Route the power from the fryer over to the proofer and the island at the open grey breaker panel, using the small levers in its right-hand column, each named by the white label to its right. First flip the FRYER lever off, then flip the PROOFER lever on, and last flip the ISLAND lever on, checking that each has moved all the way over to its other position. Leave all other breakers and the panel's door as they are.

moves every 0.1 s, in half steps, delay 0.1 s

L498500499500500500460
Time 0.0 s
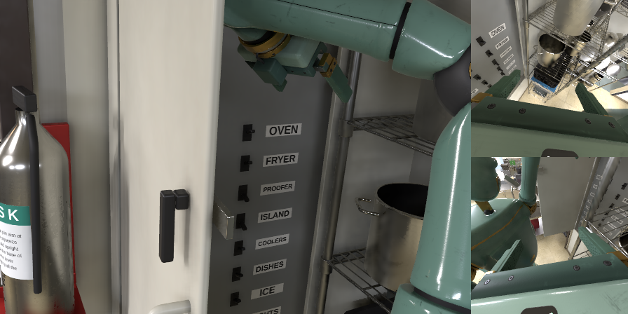C518 R659548396408539492483482597110e724590370 L535533434558560555571496430110e567516374

L497504510501492503460
L490512526501480510460
R501500498 L484524546505466516460
L481532560507456520460
L478536568509452521462e567586603
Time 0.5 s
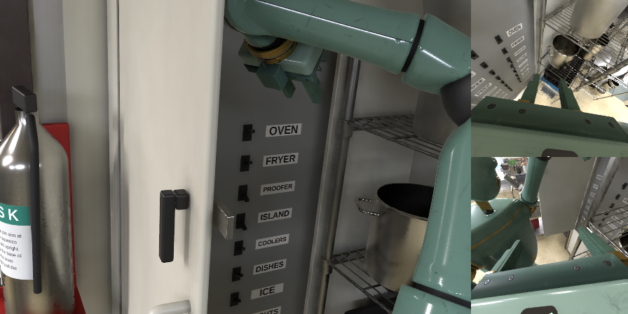C518 R659548396409540492483482597110e724590370 L531538443537563568585506448029e577525388

L478536568512450520500
R498498499 L478536568514448517500
L481536567516448513500
L487536566518448510500
L496540564519450506500
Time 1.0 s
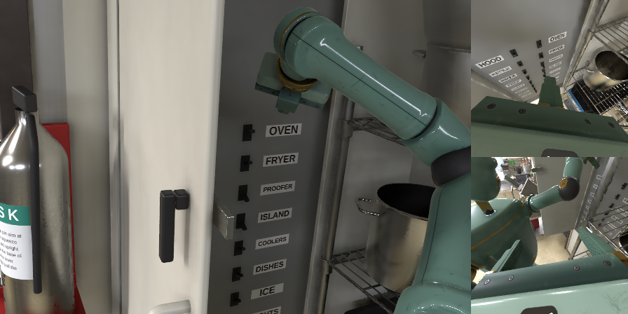C518 R659548396409540492484482597110e724590370 L527548461491556582597522495000e588562416

L503542561520454504500
L505542553520460502500
L504544546522466501500
L505546544523472499500
L501546548526476498500
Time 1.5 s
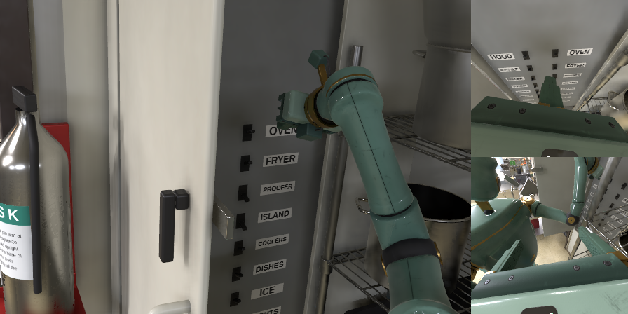C518 R659548396409539492484482597110e724590370 L529560476460540582592521534000e578604423

L497550555530480500500
L491554561533486502500
L485558569536492501500
L477560570537500500500
L472556562536506501500e467570461
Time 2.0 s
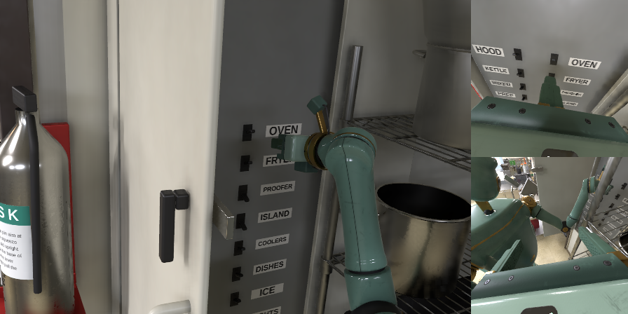C518 R660548396408539492484482597110e724590370 L527576494451516586587509548000e567630415

L472546551531508501500
L478534536523508499500
L484518521513506501500
L489506508506502501500
hold
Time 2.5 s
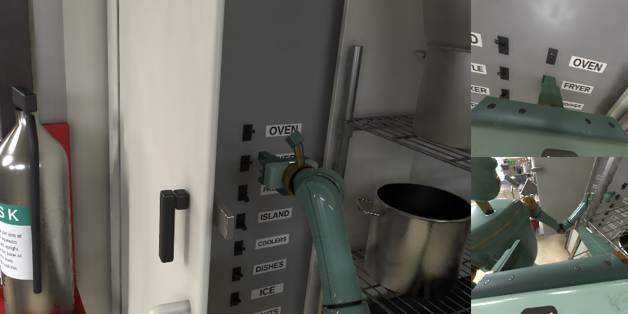C518 R659548396408539492484482597110e724590370 L522584503456500590590500544000e562639410

hold
hold
L498500499
L496500503
L490504518
L484508532
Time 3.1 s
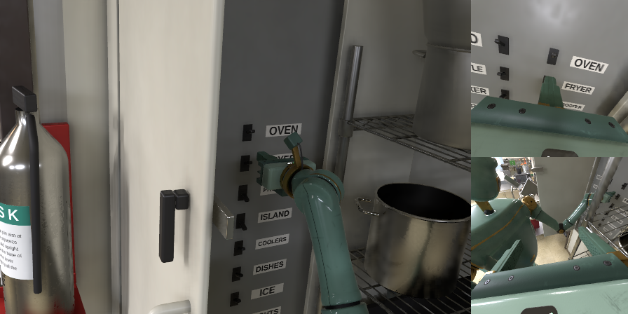C518 R659548396408539492483482597110e724590370 L521585504456500590590500544000e561638410

L481508538
L481506538
L483506534
L485506528
L489510517
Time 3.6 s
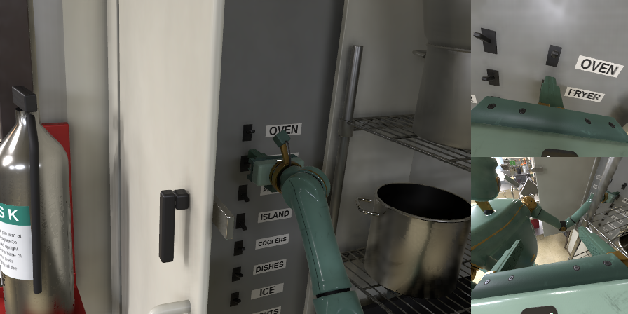C518 R659548396408539492484482597110e724590370 L516587515456500590590500544000e558634414

L494518506
L499522502
L500526500
L499524502
L498518504
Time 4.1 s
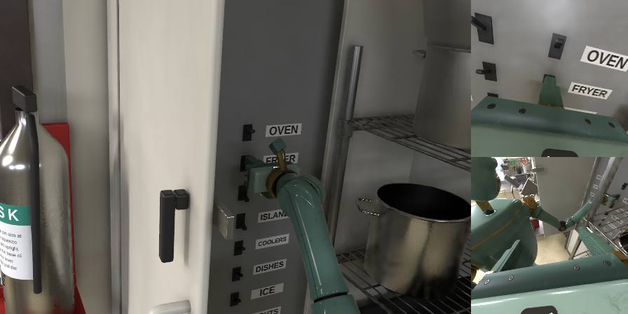C518 R660548396408539492484482597110e724590370 L516592515456500590590500544000e558636412

L498514504500500500500
L498510504
hold
hold
L500504500
L504498493
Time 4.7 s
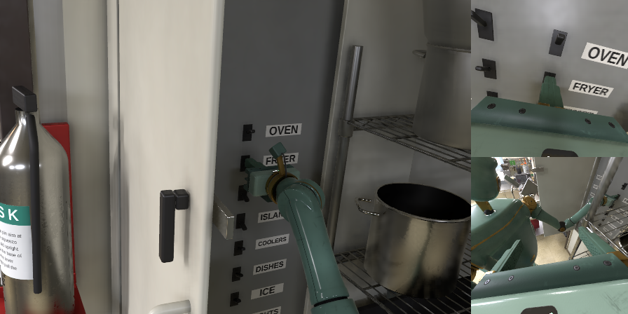C518 R660548396408539492484482597110e724590370 L516593515456498590590500544000e558637411

L509500480
L515504469
L515518469
L513536477
L506564489e516534468
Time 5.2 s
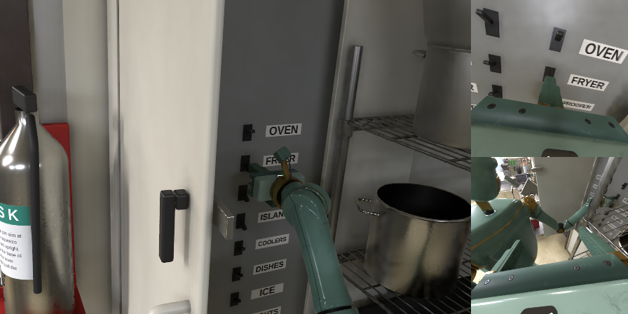C518 R660548396408539492483482597110e724590370 L519596509456500590590500544000e560643406

L500588500e516536463
L498598504e513534464
L497594505e511526467
L494564511e506512485
L490536518e499498502
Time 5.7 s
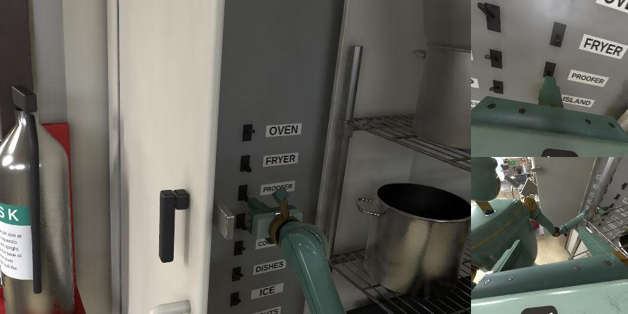C518 R659548396409539492483482597110e724590370 L519620510456500590590500544000e563650398

L486514525e494488515
L486500526e491482520
L489488519e490484518
L493478508e492488514
L497474501e494492511
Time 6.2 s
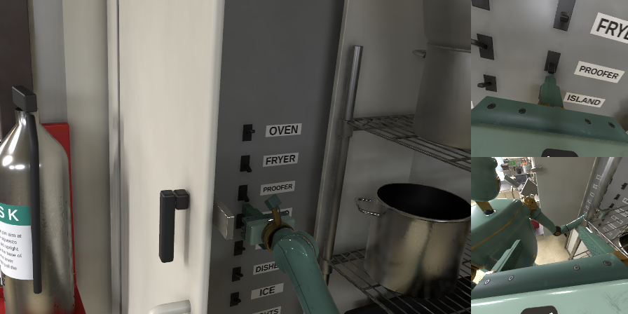C518 R659548397408539492484482597110e724590370 L516621516455500589589500545000e561646403

L501474498e496494507
L500474500e496492507
L499480502e496494507
L497484501e497496505
L497488501
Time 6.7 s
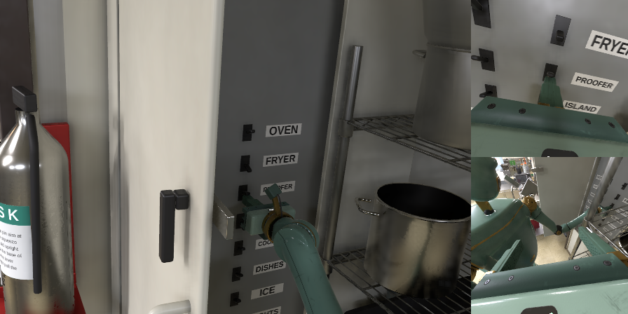C518 R659548396408539492484482597110e724590370 L516616515455501590590500545000e561646404

hold
hold
L500496496
L503504490
L509514480
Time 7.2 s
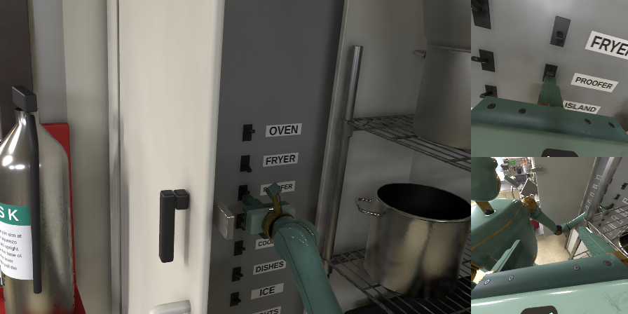C518 R659548397408539492483482597110e724590370 L516616515455500590590500545000e561646403

L514526471
L514538471
L511548476
L507554488
L501558498
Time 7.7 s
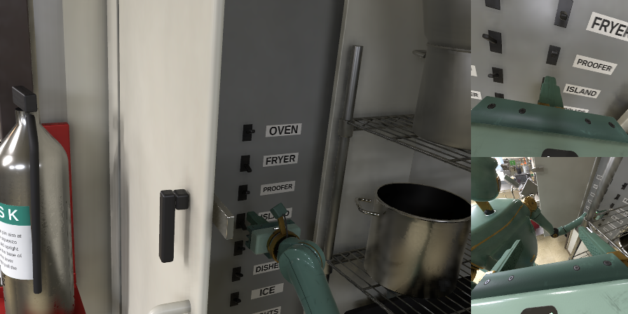C518 R659548396408539492483482597110e724590370 L519627508455500589589500545000e564653395

L499560502
L498560504
L494546511
L489530519
L486512525
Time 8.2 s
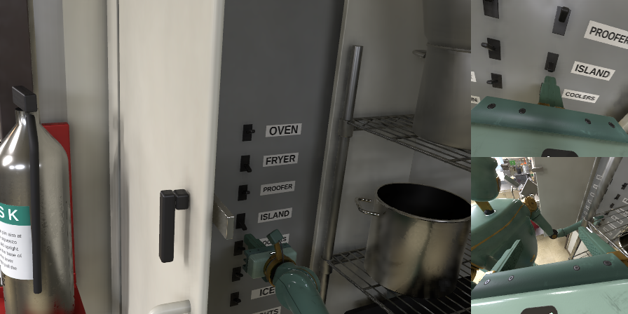C518 R660548396408539492484482597110e724590370 L518641511455500589589500545000e566652395

L486500526
L489488519
L493480508e492492510
L497474501e494496506
L501474498e495498502
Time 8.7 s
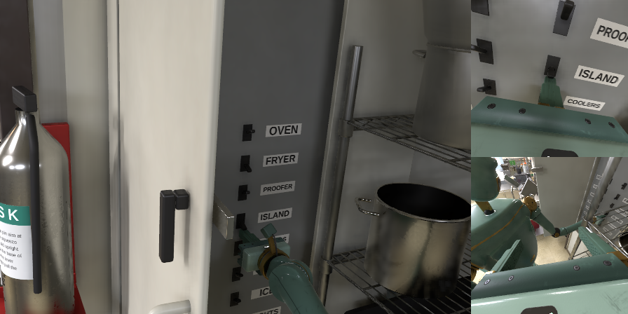C518 R659548396408539492483482597110e724590370 L515638515455500589589500545000e565649399

L501474498e495498502
L500480500e495498502
L499484502e496498503
Le498498504
L501496498
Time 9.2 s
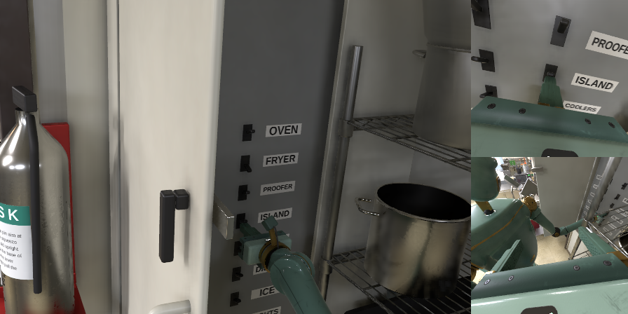C518 R659548396408539492483482597110e724590370 L516635515455501589589500545000e564649400

L505502491
L510504478
L516506468
L517504466
L513502473
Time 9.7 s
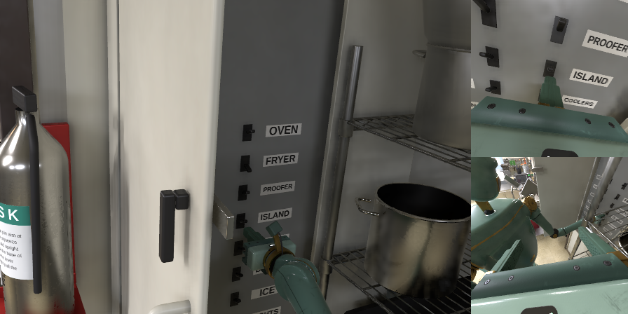C518 R660548396408539492483482597110e724590370 L519636509455500589589500545000e566653394

L508502486
hold
hold
hold
L499498497
hold
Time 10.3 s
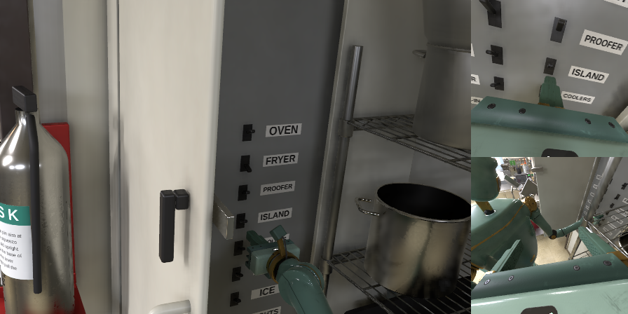C518 R659548396408539492483482597110e724590370 L520636508455500589589500545000e567654393

L503498490500502500540
L512496475500502500540
L522492455500500500540e522518464
L532486438500498500540
L534482430500500500540
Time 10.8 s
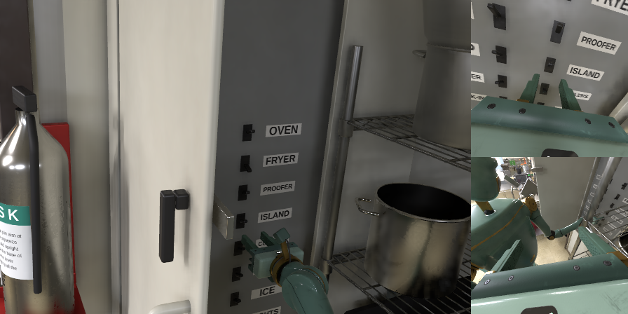C518 R659548396409539492483482597110e724590370 L523635501456500590590500544054e570658385

L533482432500500500540
L525484446500500500530
L518488464
L509494480
hold
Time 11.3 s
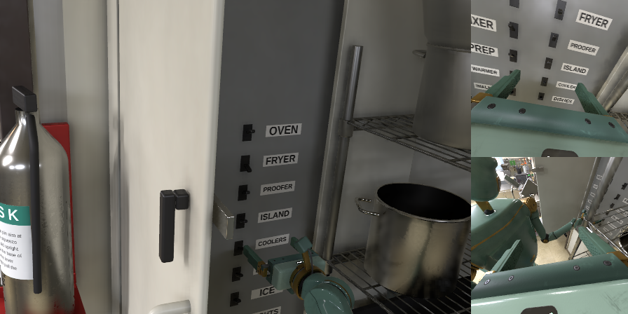C518 R659548396408539492483482597110e724590370 L530631486456500590590500544110e574662375

L501498498
hold
hold
hold
hold
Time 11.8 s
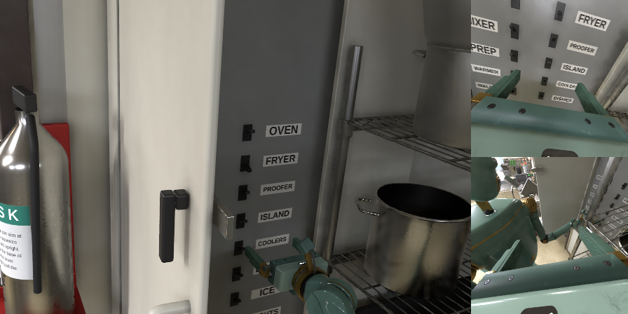C518 R659548396408539492483482597110e724590370 L530631486456500590590500544110e574662375

hold
hold
hold
hold
hold
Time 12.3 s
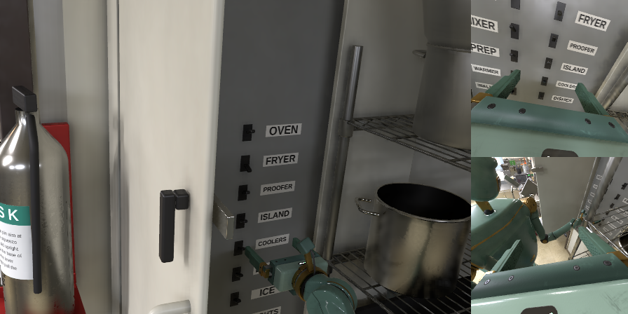C518 R659548396408539492483482597110e724590370 L530631486456500590590500544110e574662375

done
